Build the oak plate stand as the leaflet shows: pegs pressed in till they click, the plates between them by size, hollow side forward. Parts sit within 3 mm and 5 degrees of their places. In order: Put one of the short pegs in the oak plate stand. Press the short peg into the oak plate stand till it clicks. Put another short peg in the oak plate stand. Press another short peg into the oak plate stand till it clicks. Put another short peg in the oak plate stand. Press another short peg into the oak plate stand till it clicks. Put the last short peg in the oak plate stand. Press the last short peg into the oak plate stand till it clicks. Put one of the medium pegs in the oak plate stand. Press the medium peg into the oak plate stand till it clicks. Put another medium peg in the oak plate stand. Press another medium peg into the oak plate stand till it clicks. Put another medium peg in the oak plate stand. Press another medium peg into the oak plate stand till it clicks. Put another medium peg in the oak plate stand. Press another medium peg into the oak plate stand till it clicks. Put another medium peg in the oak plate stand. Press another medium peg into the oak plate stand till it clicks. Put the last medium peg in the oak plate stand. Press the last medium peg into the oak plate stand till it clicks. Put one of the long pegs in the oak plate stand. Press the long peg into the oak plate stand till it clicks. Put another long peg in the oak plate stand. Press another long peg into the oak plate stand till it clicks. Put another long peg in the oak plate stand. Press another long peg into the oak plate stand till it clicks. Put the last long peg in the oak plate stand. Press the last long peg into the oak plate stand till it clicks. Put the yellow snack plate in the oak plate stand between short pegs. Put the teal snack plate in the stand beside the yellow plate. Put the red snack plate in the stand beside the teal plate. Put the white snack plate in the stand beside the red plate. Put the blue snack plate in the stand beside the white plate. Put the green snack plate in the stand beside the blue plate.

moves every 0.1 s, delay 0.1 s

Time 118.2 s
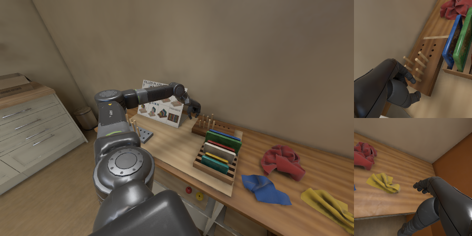C537 R630571252500600500586500550096t515488623i521606624m504606625r487607622l472604602e606534160 L516605401502600501407502463010t515471624i515436626m506457574r490460566l478461559e429552349 E560536

L440495494e460492470
L439495494500499499500e462494468
L440496494500499499500e465498467
L439496495
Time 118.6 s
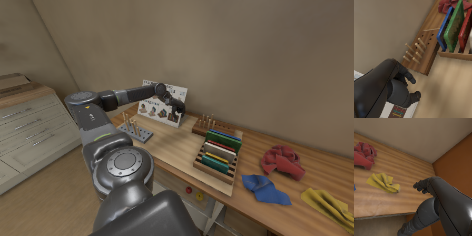C537 R630571252500600500586500550096t515488623i521606624m504606625r487607622l472604602e606534160 L493604399503600501408503462010t515471624i515436626m506457574r490460566l478461559e415549337 E560536

L440496495500499500500
L439496495500499500500
L440495494500498499500
L440495494
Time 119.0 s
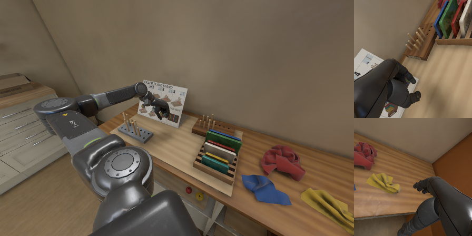C537 R630571252500600500586500550096t515488623i521606624m504606625r487607622l472604602e606534160 L470602398504600502408504460010t515471624i515436626m506457574r490460566l478461559e405549324 E560536

L440495495
L440496495500499500500
L441497495
L443501495500499500500
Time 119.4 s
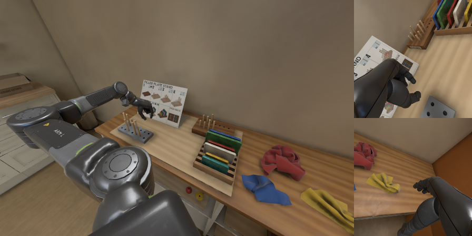C537 R630571252500600500586500550096t515488623i521606624m504606625r487607622l472604602e606534160 L447601396505600502409505459010t515471624i515436626m506457574r490460566l478461559e399551315 E560536

L449507496500499500500
L466515497
L485519498
L497514499
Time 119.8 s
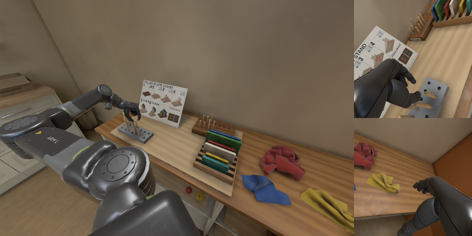C537 R630571252500600500586500550096t515488623i521606624m504606625r487607622l472604602e606534161 L432606395506600502409506458010t515471624i515436626m506457574r490460566l478461559e398555311 E560536

hold
hold
hold
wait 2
L502499501
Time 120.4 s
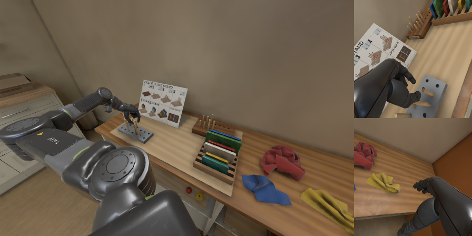C537 R630571252500600500586500550096t515488623i521606624m504606625r487607622l472604602e606534161 L432608395505600502409506458010t515471624i515436626m506457574r490460566l478461559e398555311 E560536

L503499501
L503499501
hold
hold
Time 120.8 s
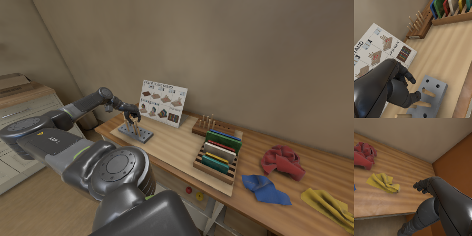C537 R630571252500600500586500550096t515488623i521606624m504606625r487607622l472604602e606534160 L432608395505600502409506458010t515471624i515436626m506457574r490460566l478461559e398555311 E560536

hold
L502507500
L503515500
L503524501
L502527501
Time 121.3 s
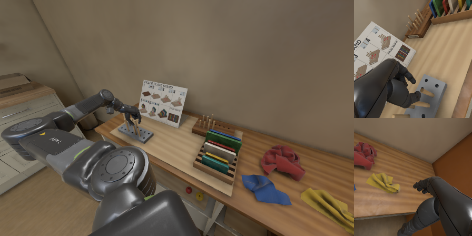C537 R630571252500600500586500550096t515488623i521606624m504606625r487607622l472604602e606534161 L433613395505600502409506458010t515471624i515436626m506457574r490460566l478461559e398557312 E560536

L501524500
L501517499t500498500i500504500
L501509499t501495500i501506500
L501504499t500495500i501507500
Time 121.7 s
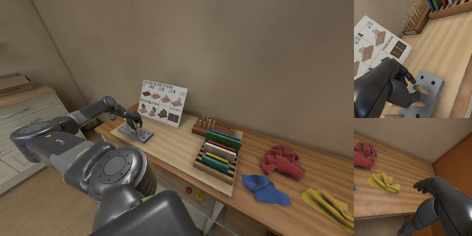C537 R630571252500600500586500550096t515488623i521606624m504606625r487607622l472604602e606534160 L433621395505600502409506458007t515469624i515439626m506457574r490460566l478461559e399561312 E560536

Lt500495500i501507500
Lt500496500i501507500
L502499500t500497499i500505498
Lt501492497i501509496m500500498r500500498l501500499
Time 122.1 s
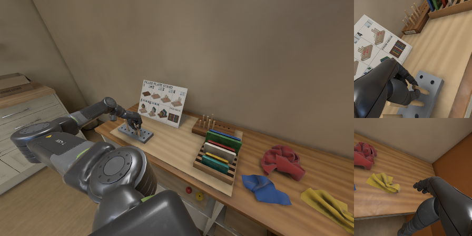C537 R630571252500600500586500550096t515488623i521606624m504606625r487607622l472604602e606534161 L433621395505600502409506458002t515467625i516443627m506457574r490460566l478461559e398561312 E560536

Lt501486495i502513494m500500497r500500497l501500497
L501494500t502485495i503514495m500500497
L501486500m500500497r500500497l501500497
L502474499i502514495m500500497r500500497
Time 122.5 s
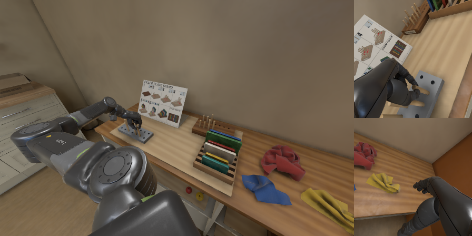C537 R630571252500600500586500550096t515488623i521606624m504606625r487607622l472604602e606534160 L433620395505600502409506458000t515465624i517444626m506457570r490460563l479461556e398560312 E560536

L504464500m500500497l500500498
L515463502500499500500m500500497r500500497l500500498
L534469506500496500500
L552479508500494500500m500500497r500499497l500499498
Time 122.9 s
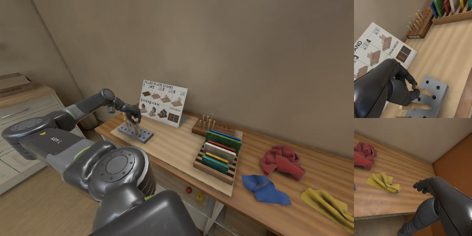C537 R630571252500600500586500550096t515488623i521606624m504606625r487607622l472604602e606534161 L438607397505600502410506456000t515465624i516444626m506456567r490460560l479461554e398555313 E560536

L560485510500493500500
L562488510500493500500
L562489510500493500500m500499498r500499498l500499499
L562489510500493500500
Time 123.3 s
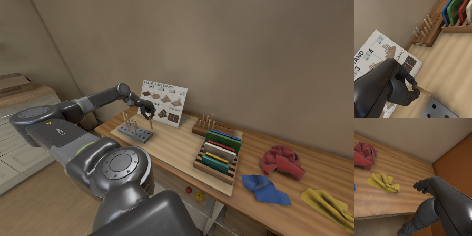C537 R630571252500600500586500550096t515488623i521606624m504606625r487607622l472604602e606534160 L463602401504600502415505447001t515465624i516444626m506456564r490459557l478459552e402549320 E560536

L562489510501493499500
L562489510501493499500r500498499l500499499
L561489509500493500500
L561489510500493500500
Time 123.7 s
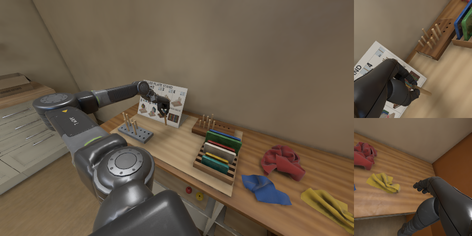C537 R630571252500600500586500550096t515488623i521606624m504606625r487607622l472604602e606534160 L483598404505600503420506441001t515465624i516444626m506455563r490457556l478458551e410545332 E560536

L562489510500493500500
L561489510501493500500
L561489509501493500500
L561488509501493500500
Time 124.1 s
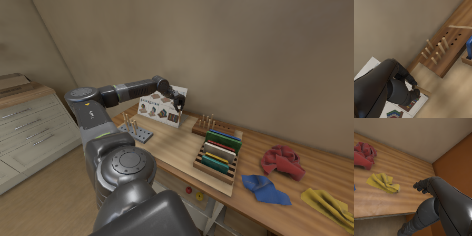C537 R630571252500600500586500550096t515488623i521606624m504606625r487607622l472604602e606534160 L507595408504600504425506434001t515465624i516444626m506455563r490457556l478458551e423547345 E560536

L560489510500493500500
L561488510500493499500
L561489510500493500500e555516526
L560489509501493500500e557512521
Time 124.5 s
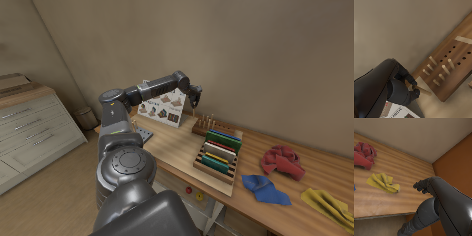C537 R630571252500600500586500550096t515488623i521606624m504606625r487607622l472604602e606534160 L530591412504600503432505427001t515465624i516444626m506455563r490457556l478458551e443555356 E560536

L561488509501493500500e562508518
L560489509501493500500e563506513
L561488509501493500500e567501509
L555498508501494500500
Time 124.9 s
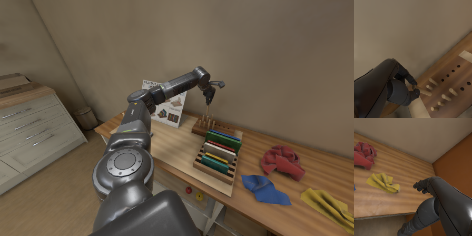C537 R630572252500600500586500550096t515488623i521606624m504606625r487607622l472604602e605534160 L553587416503600504439505421001t515465624i516444626m506455563r490457556l478458551e467557361 E560536

L544516506501495500500
L528537504
L512550502501498500500
L502551500
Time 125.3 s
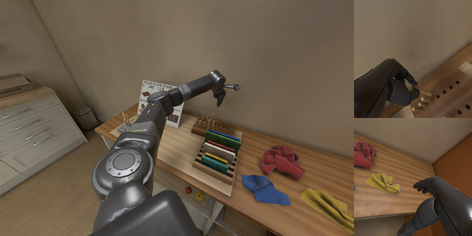C537 R630572252500600500586500550096t515488623i521606624m504606625r487607622l472604602e605534160 L566599419502600504443505418001t515465624i516444626m506455563r490457556l478458551e480561361 E560536

L498540499
L499525498
hold
L500502498
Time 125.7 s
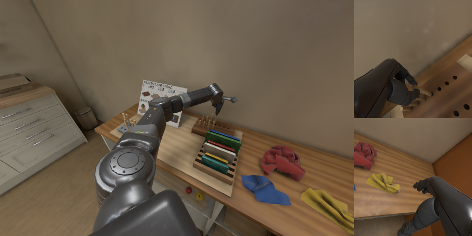C537 R630571252500600500586500550096t515488623i521606624m504606625r487607622l472604602e605534160 L566611418503600505443506418001t515465624i516444626m506455563r490457556l478458551e480566360 E560536

hold
Lt503486495m500500499r499500500
hold
hold
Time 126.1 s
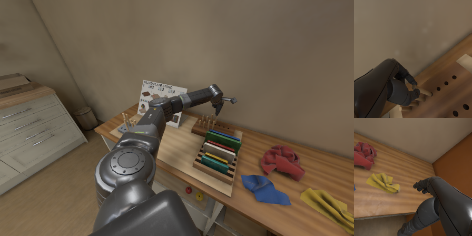C537 R630572252500600500586500550096t515488623i521606624m504606625r487607622l472604602e605534160 L565611418503600505443506418001t515465624i516444626m506455563r490457556l478458551e479566360 E560536

hold
L498497498
hold
hold
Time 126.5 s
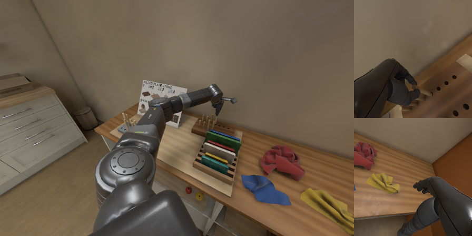C537 R630572252500600500586500550096t515488623i521606624m504606625r487607622l472604602e605534160 L565611418503600505443506418001t515465624i516444626m506455563r490457556l478458551e479566360 E560536

hold
L501499499500500499500
L502500499
L502502498
L501503498
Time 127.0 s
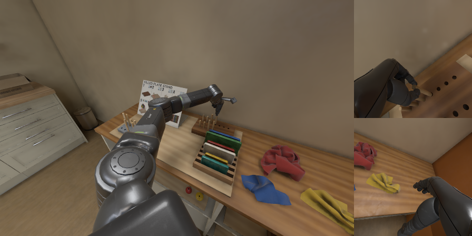C537 R630572252500600500586500550096t515488623i521606624m504606625r487607622l472604602e605534160 L566611418504600505443506418001t515465624i516444626m506455563r490457556l478458551e479566360 E560536

L500505498
L499504499
L499503499
hold
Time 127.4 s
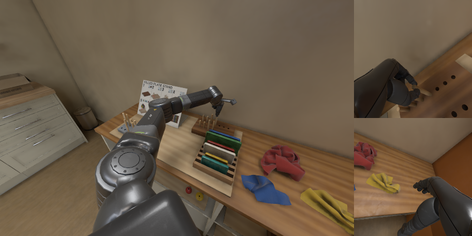C537 R630572252500600500586500550096t515488623i521606624m504606625r487607622l472604602e605534160 L566613418504600505443506418001t515465624i516444626m506455563r490457556l478458551e479567360 E560536

hold
hold
L499496499
L499491499
L499491499
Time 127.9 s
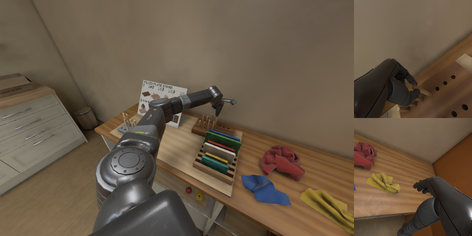C537 R630572252500600500586500550096t515488623i521606624m504606625r487607622l472604602e605534160 L566612418504600505443506418001t516465624i516444626m506455563r490457556l478458551e479566360 E560536

hold
hold
hold
hold
L500498499501500500500
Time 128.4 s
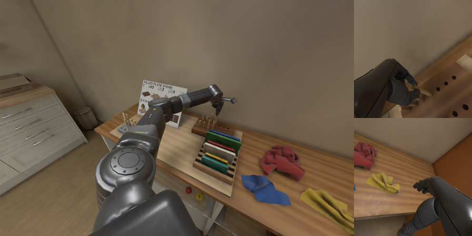C537 R630572252500600500586500550096t515488623i521606624m504606625r487607622l472604602e605534160 L566611418504600505443506418001t516465624i516444626m506455563r490457556l478458551e479566360 E560536

L499499499
L499503498501500499500
L499507498
L500506499
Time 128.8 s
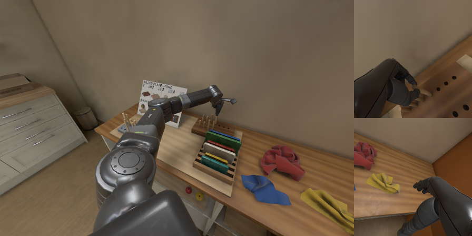C537 R630572252500600500586500550096t515488623i521606624m504606625r487607622l472604602e605534160 L566612418504600506443507418001t516465624i516444626m506455563r490457556l478458551e478567360 E560536

L500503499
Lt502487496i503515494
hold
hold
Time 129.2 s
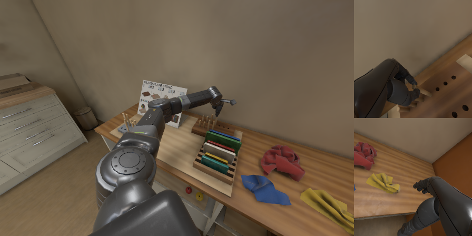C537 R630572252500600500586500550096t515488623i521606624m504606625r487607622l472604602e605534160 L566613418505600506443508418001t516465624i517444626m506455563r490457556l478458551e478567360 E560536

L499495499
L499491499
L499490499
hold
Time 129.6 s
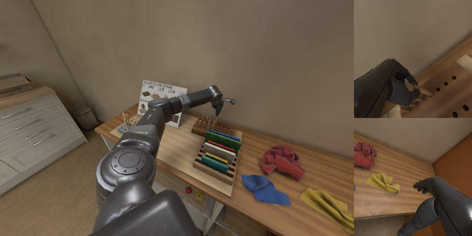C537 R630572252500600500586500550096t515488623i521606624m504606625r487607622l472604602e605534160 L566611418505600506443507418001t516466624i517444626m506455563r490457556l478458551e478566360 E560536

hold
hold
hold
L500500499501500502500
hold
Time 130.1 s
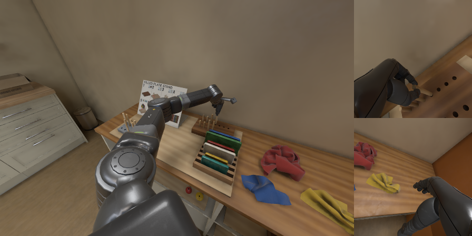C537 R630572252500600500586500550096t515488623i521606624m504606625r487607622l472604602e605534160 L566610418504600506443507418001t516466624i517444626m506455563r490457556l478458551e478566360 E560536

L500502499501500502500
L500503499
L500505498
L500505498
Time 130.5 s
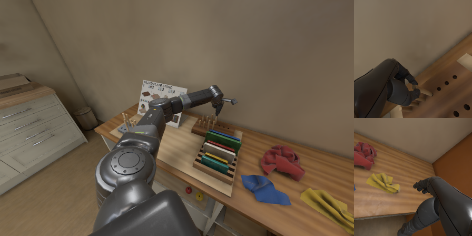C537 R630572252500600500586500550096t515488623i521606624m504606625r487607622l472604602e605534160 L566612418502600507443507418001t516466624i517444626m506455563r490457556l478458551e479567360 E560536

L499503499
hold
hold
hold
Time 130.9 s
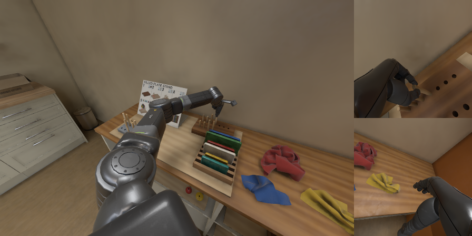C537 R630572252500600500586500550096t515488623i521606624m504606625r487607622l472604602e605534160 L566613418502600507443507418001t516466624i517444626m506455563r490457556l478458551e479567360 E560536

L500500499
L500501499t502489497i501511496
Lt501496499i500504499
Lt500501500i500499500
Lt500501500i500499500
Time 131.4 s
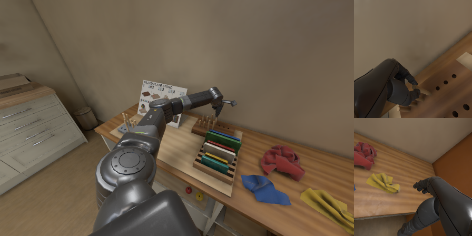C537 R630572252500600500586500550096t515488623i521606624m504606625r487607622l472604602e605534160 L566614419502600507443507418002t516466624i517443626m506455563r490457556l478458551e480567360 E560536

Lt500502500i500498500
Lt500502500i500498500
Lt500505500i499494500m500500502r500501501l500501501
L499498498i499494499r500501502l500500503
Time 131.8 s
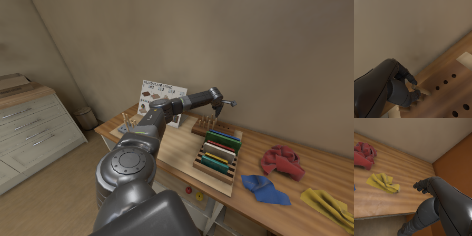C537 R630572252500600500586500550096t515488623i521606624m504606625r487607622l472604602e605534160 L566614418502600507443507418006t515469624i517441626m506455563r490457556l478458551e480567360 E560536

Lt500502500m500501507r500502506l500501504
Lt500499500i499498500m500501504r500501504l501502506
L500496499m500501507r501502504
L500488499m500500505r501502503l501500502e500493501
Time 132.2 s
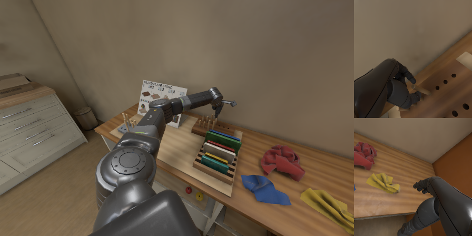C537 R630572252500600500586500550096t515488623i521606624m504606625r487607622l472604602e605534160 L566614418502600507443507418011t515471624i516435625m506456568r490459561l478460556e479567360 E560536

L500479499m500500505r500501503l500500502
L500478500498500501500
L502484502496500501500
L505492506495500502500r500499501l501501501
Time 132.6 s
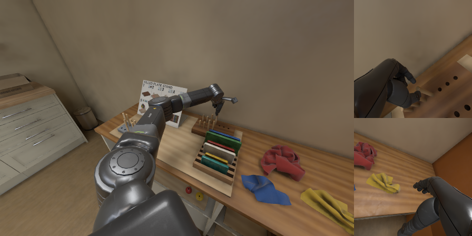C537 R630571252500600500586500550096t515488623i521606624m504606625r487607622l472604602e605534160 L566608419501600505443505418010t515471624i515435626m507457574r490461564l478460559e481564361 E560536

L507497509495500502500r500499501
L506501507r500499501
L503504504r500500501
L499508500r500500501
